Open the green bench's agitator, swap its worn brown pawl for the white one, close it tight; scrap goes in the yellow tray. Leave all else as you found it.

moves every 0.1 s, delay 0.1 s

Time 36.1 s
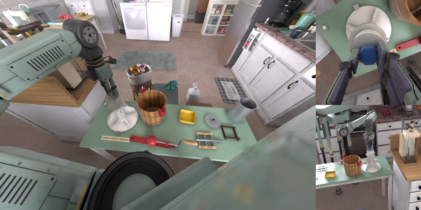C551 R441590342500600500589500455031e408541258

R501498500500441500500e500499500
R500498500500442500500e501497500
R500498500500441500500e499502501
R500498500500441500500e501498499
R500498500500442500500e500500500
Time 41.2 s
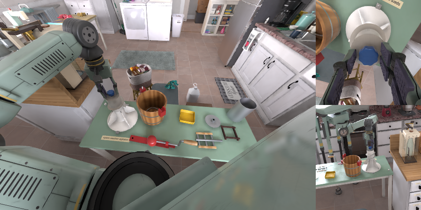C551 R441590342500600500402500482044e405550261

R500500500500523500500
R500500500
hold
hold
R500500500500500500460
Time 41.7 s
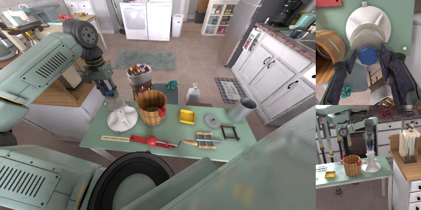C551 R441590342500600500403500525044e404555263

R500500500500500500460
R500500500500500500460
R500500500500500500464
hold
hold
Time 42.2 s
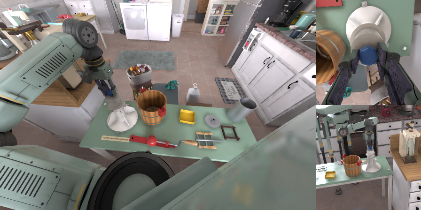C551 R441590342500600500403500525032e404555263

hold
hold
R500500500500487500500
R500500500500465500500e503485495
R500500500500449500500
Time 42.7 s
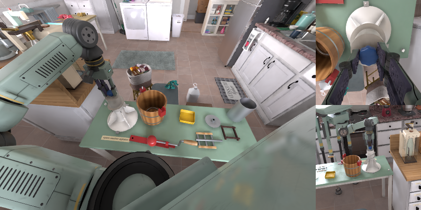C551 R441590342500600500401500512031e404554263

R500499500500443500500
R500499500500442500500
R500499500500442500500
R500499500500442500500
R500499500500441500500e505488497
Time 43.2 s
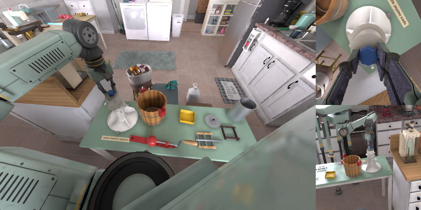C551 R441590342500600500438500422031e407544259

R500499500500441500500e503492498
R500499500500440500500e500500500
R500499500500440500500e499502501
R500499500500442500500e499502501
R500498500500443500500e501498500
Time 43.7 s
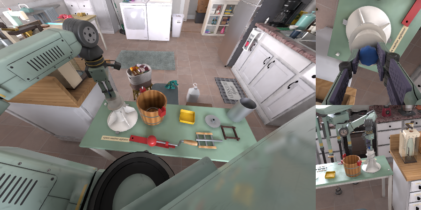C551 R441590342500600500538500407031e408541258

R500499500500442500500e501498499
R500500500500441500500e501498499
R500500500500442500500e500499499
R500499500500442500500e498504501
R500499500500441500500e500500499
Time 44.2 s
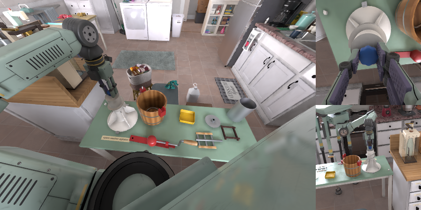C551 R441589342500600500599500486031e408540258

R500500500500442500500e500501500
R500500500500443500500e500499499
R500500500500442500500e498504501
R500499500500442500500e501497499
R500500500500442500500e500500500
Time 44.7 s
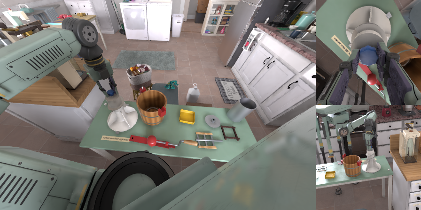C551 R441589342500600500562500579031e408541258

R500499500500442500500e501497499
R500500500500441500500e500501500
R500499500500442500500e502496499
R500499500500442500500e500500500
R500499500500441500500e502494498
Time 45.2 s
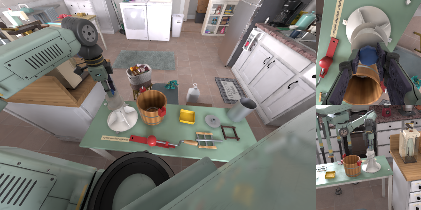C551 R441589342500600500463500593031e409540258

R500501500500454500500
R500500500500476500500
hold
hold
R500494500
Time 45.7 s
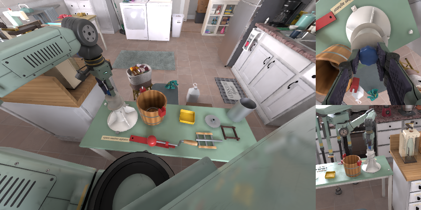C551 R441589342500600500421500562031e410537257

R500487499500502500500
R499479495500506500500
R497476489500511500500
R494487477500518500500
R491504466499524500500e489518471
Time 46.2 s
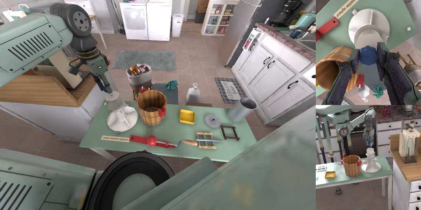C551 R440580339500600501429500570031e411535255

R489522460499531500500e485531465
R488532458499537500500e485540463
R489538460499541500500e489537461
R491540464500543500500e496528462
R492543469500544500500e498529466
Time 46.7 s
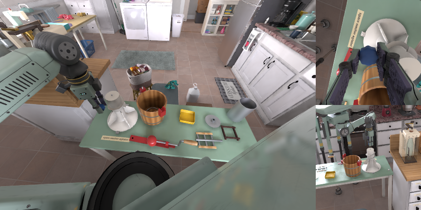C551 R434594319500600500482500598031e404550237

R493545472499544500500e500526468
R493548476499543500500e502523472
R494550479500542500500
R496553483500540500500
R497554488500536500500
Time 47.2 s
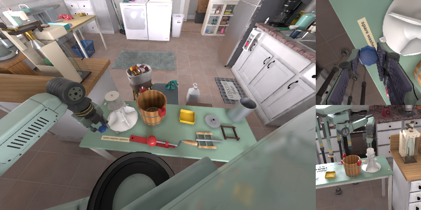C551 R431619306500600500556500583031e404564221

R498551492500530501500
R499545496500522501500
R499532499500512500500
R500521500
R500513500501500500500
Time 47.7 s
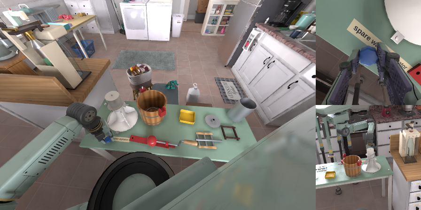C551 R430641303500600499584500555031e405579216

R500509499
hold
R500501500
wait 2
R500501500500500500517
hold
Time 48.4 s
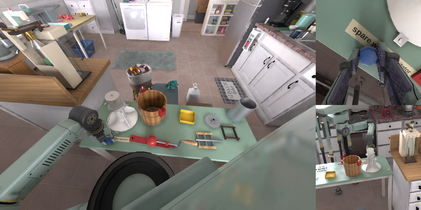C551 R430644303500600500584500555031e405581216

hold
hold
hold
hold
R500496500
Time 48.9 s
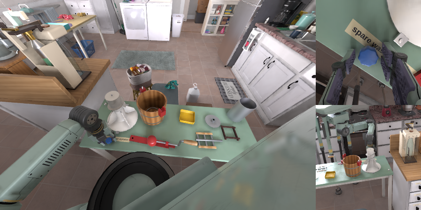C551 R430645303500600500584500555048e405581216

R500489500
R503477501501500501540
R506463502502501502540e499486501
R513454505505501503540
R519451510507502504540
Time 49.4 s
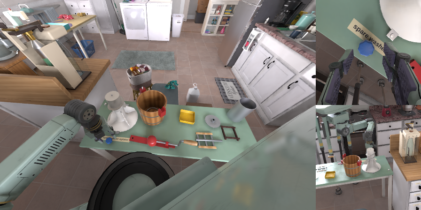C551 R432634303498600502584500554058e405577216

R523450515509502505533
R523450519510503505500
R521451524512503506500
R518451528512503507500
R515453532512502507500
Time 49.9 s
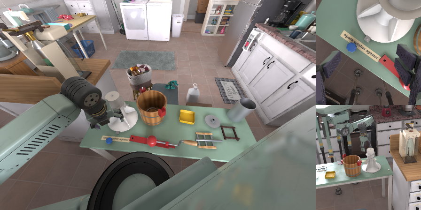C551 R443608312488597521586500551095e404565222

R511454535512502506500
R505458540511503506500
R498464543510503505500
R492479541508502505500
R487499533506501504500
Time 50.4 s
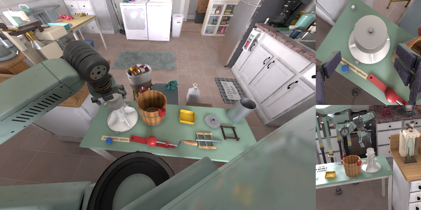C551 R445587332480590539588500547095e404551237

R487519523504500502500
R491530515
R495530508
R497524504
R498513502
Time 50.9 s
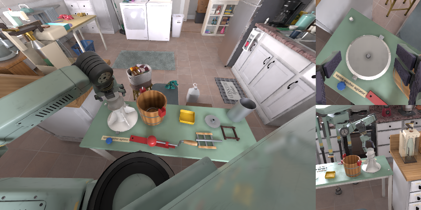C551 R441597341478588542589500546095e403555242

R499506501
R500502500
hold
hold
R500500500500501500460
R500500500500501500460
